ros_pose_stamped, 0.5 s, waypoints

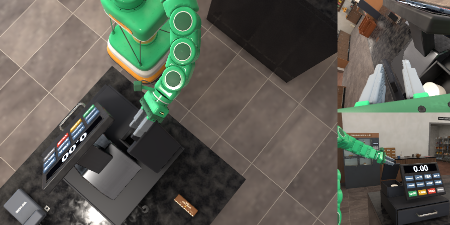R 516 521 391, 91 0 -41, -27 -75 -60, 31. Camera 512 654 1346, -11 -9 -99, -65 76 0
pose: {position: {x: 0.5164, y: 0.5214, z: 0.3912}, orientation: {x: -0.785, y: 0.299, z: -0.509, w: 0.191}}
gripper: {position: 0.0313}

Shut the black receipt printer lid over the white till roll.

pose: {position: {x: 0.5160, y: 0.4723, z: 0.3289}, orientation: {x: -0.729, y: 0.440, z: -0.452, w: 0.267}}
gripper: {position: 0.0312}
